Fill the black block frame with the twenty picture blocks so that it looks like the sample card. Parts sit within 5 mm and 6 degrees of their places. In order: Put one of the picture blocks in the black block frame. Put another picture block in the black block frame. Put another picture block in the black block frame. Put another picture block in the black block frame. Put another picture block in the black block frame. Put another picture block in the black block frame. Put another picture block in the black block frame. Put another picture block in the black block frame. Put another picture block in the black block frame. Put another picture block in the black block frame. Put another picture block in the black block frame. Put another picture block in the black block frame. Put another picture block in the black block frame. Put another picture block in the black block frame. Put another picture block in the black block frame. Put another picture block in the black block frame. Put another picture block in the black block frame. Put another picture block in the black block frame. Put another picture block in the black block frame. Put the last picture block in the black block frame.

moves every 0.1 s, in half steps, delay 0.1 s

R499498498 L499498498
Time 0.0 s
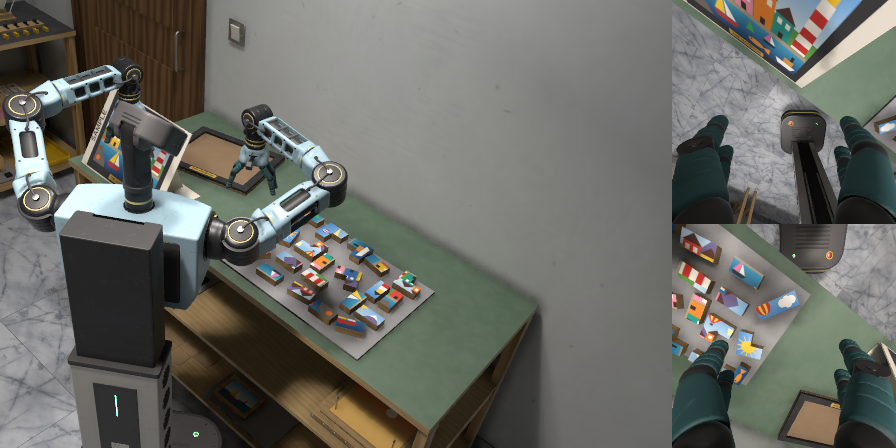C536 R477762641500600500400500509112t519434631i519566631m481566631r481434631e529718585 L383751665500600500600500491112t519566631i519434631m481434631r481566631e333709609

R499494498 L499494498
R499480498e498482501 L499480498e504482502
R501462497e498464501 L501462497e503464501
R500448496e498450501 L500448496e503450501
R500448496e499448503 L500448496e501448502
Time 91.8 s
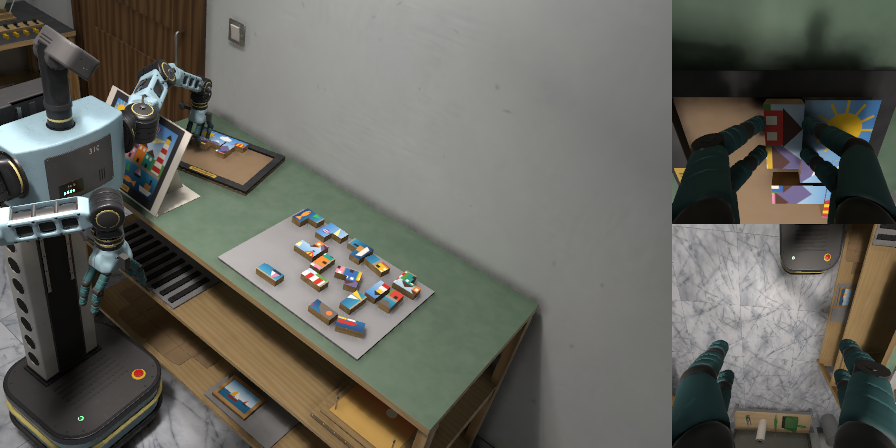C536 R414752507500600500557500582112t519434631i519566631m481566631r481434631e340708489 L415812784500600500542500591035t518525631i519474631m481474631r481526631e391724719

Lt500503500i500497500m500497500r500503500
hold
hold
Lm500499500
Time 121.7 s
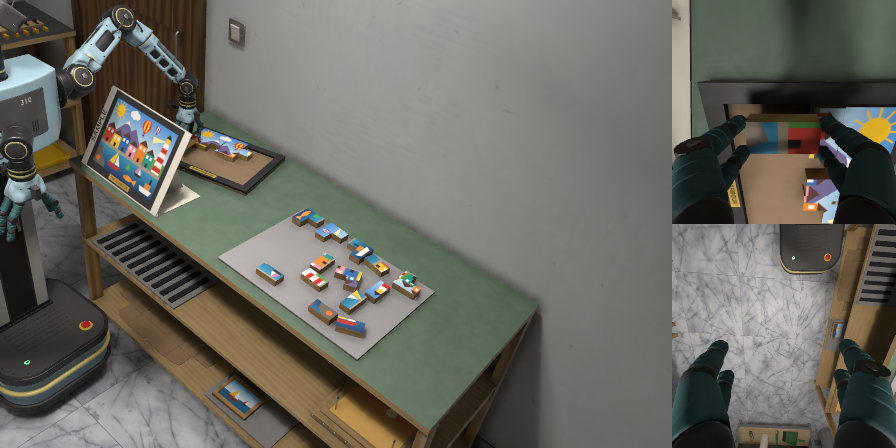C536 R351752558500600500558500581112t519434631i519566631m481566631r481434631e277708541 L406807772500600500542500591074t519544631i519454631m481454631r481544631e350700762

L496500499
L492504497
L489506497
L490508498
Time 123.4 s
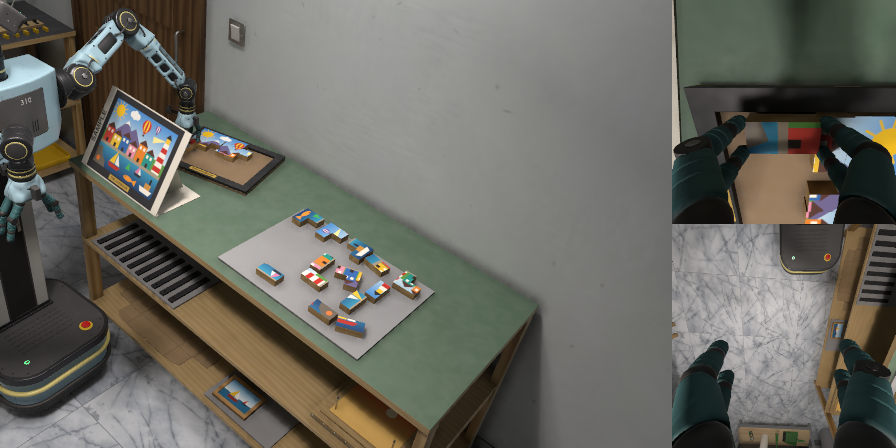C536 R351752558500600500558500581112t519434631i519566631m481566631r481434631e277708541 L405812773500600500542500591077t519545631i519452631m481452631r481545631e352702763

Lt500503500i500497500m500497500r500503500
hold
Li500499500m500499500
L497498500i500501500m500501500
Lm500501500r500502500
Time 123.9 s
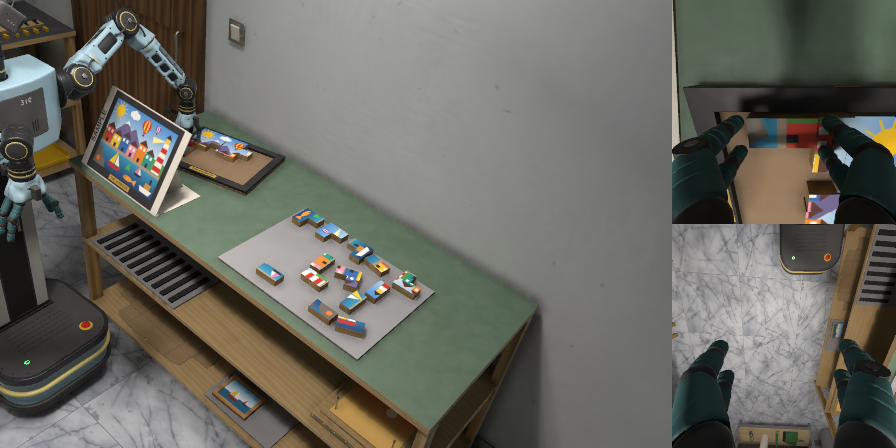C536 R351752558500600500558500581112t519434631i519566631m481566631r481434631e277708541 L405812773500600500542500591081t519548631i519451631m481451631r481548631e352702763

Lr500501500
Lt500501500
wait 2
L497492500t500491500i500508500m500509500r500493500
L497486500t500488500i500512500m500512500r500489500
L497482500t500488500i500512500m500512500r500489500
L497482500t500489500i500512500m500512500r500489500
Lt500495500i500505500m500505500r500491500
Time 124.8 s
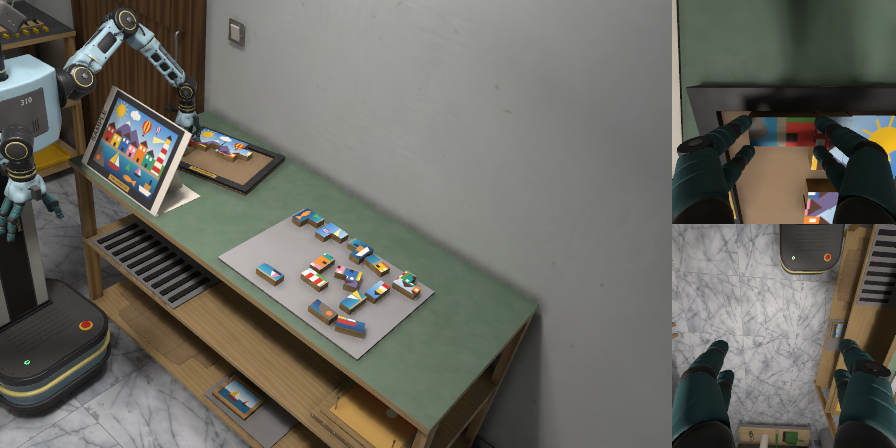C536 R351752558500600500558500581112t519434631i519566631m481566631r481434631e277708541 L405810773500600500542500591059t519537631i519462631m481462631r481539631e351701762

L499492499t500495500i500505500m500505500r500495500
Lt500499500i500502500m500502500r500499500
Lt500495499i500508499m500508499r500494499
Lt500499500i500503500m500503500r500498500
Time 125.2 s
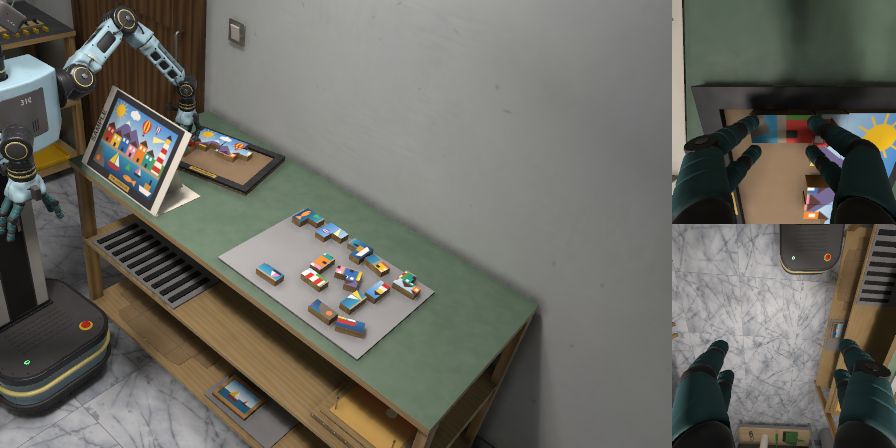C536 R351752558500600500558500581112t519434631i519566631m481566631r481434631e277708541 L405809773500600500542500591047t519531631i519468631m481468631r481532631e351701762

Lt500496499i500505499m500505499r500494499
Lt500501500i500499500m500499500r500501500
Lr500501500 B503500500
B508500500
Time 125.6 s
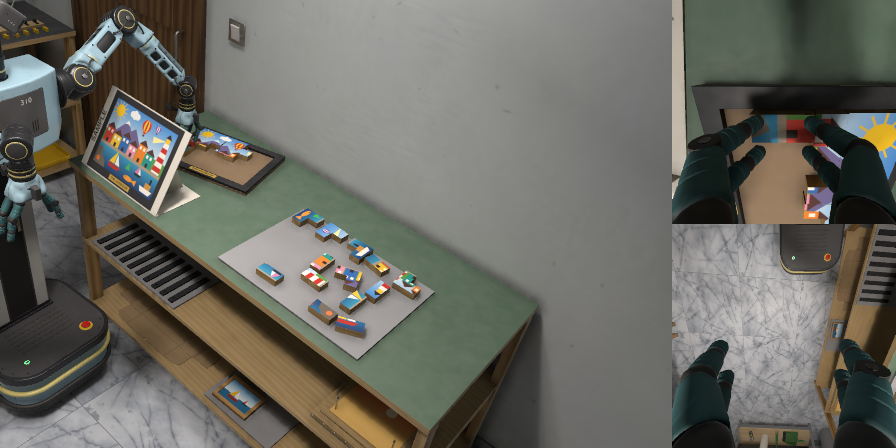C536 R351752558500600500558500581112t519434631i519566631m481566631r481434631e277708540 L405809773500600500542500591043t519530631i519470631m481471631r481530631e351701762

B515499500
B521499500
B527498500
B533498500
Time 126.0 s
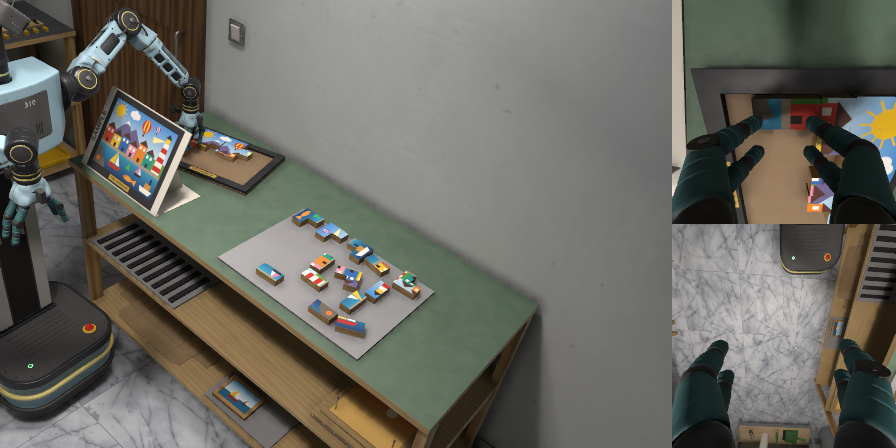C536 R357752553500600500558500581112t519434631i519566631m481566631r481434631e283708535 L411809768500600500542500591044t519530631i519470631m481470631r481530631e358701757

B538498500
B543498500
B547497500
B552497500
